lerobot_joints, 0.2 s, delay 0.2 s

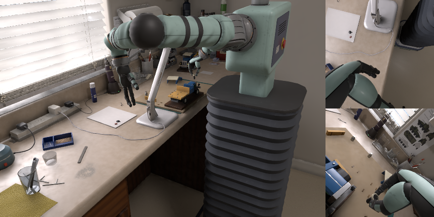R joints 11 52 -30 131 51 -97 83, 373 -244 108, -1 -1 -100, 100 -2 -1, 5, tips 12 26 104, 13 51 105, 5 37 57. L joints 68 89 -76 112 134 -114 45, 300 397 231, -71 41 -57, -49 29 82, 81, tips 13 10 103, 18 -89 104, 3 -90 105. Torso joints 408. Base. Camera -273 1112 612, 49 -76 -43, -85 -52 -4
{"right_j1.pos": 11.0, "right_j2.pos": 51.7, "right_j3.pos": -29.6, "right_j4.pos": 130.7, "right_j5.pos": 51.2, "right_j6.pos": -97.2, "right_j7.pos": 82.5, "right_grip.pos": 7, "right_thumb_x.pos": 12.5, "right_thumb_y.pos": 26.4, "right_thumb_z.pos": 104.2, "right_index_x.pos": 13.1, "right_index_y.pos": 51.2, "right_index_z.pos": 105.3, "right_middle_x.pos": 5.3, "right_middle_y.pos": 37.3, "right_middle_z.pos": 56.8, "left_j1.pos": 67.6, "left_j2.pos": 88.6, "left_j3.pos": -75.6, "left_j4.pos": 112.4, "left_j5.pos": 134.3, "left_j6.pos": -113.9, "left_j7.pos": 45.5, "left_grip.pos": 100, "left_thumb_x.pos": 12.7, "left_thumb_y.pos": 10.3, "left_thumb_z.pos": 103.3, "left_index_x.pos": 17.8, "left_index_y.pos": -89.0, "left_index_z.pos": 104.3, "left_middle_x.pos": 3.4, "left_middle_y.pos": -89.5, "left_middle_z.pos": 105.2, "t1.pos": 408.2, "forward.pos": 0.0, "left.pos": 0.0, "turn_left.pos": 0.0}

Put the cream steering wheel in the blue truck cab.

{"right_j1.pos": 21.7, "right_j2.pos": 35.4, "right_j3.pos": -37.3, "right_j4.pos": 133.8, "right_j5.pos": 56.9, "right_j6.pos": -125.4, "right_j7.pos": 100.1, "right_grip.pos": 0, "right_thumb_x.pos": 13.6, "right_thumb_y.pos": 33.5, "right_thumb_z.pos": 102.3, "right_index_x.pos": 14.1, "right_index_y.pos": 44.2, "right_index_z.pos": 103.1, "right_middle_x.pos": 5.3, "right_middle_y.pos": 37.3, "right_middle_z.pos": 55.1, "left_j1.pos": 67.6, "left_j2.pos": 88.7, "left_j3.pos": -75.5, "left_j4.pos": 112.5, "left_j5.pos": 134.3, "left_j6.pos": -113.9, "left_j7.pos": 45.5, "left_grip.pos": 100, "left_thumb_x.pos": 12.7, "left_thumb_y.pos": 10.3, "left_thumb_z.pos": 103.3, "left_index_x.pos": 17.8, "left_index_y.pos": -89.0, "left_index_z.pos": 104.3, "left_middle_x.pos": 3.4, "left_middle_y.pos": -89.5, "left_middle_z.pos": 105.2, "t1.pos": 408.2, "forward.pos": 0.1, "left.pos": -0.1, "turn_left.pos": 0.0}
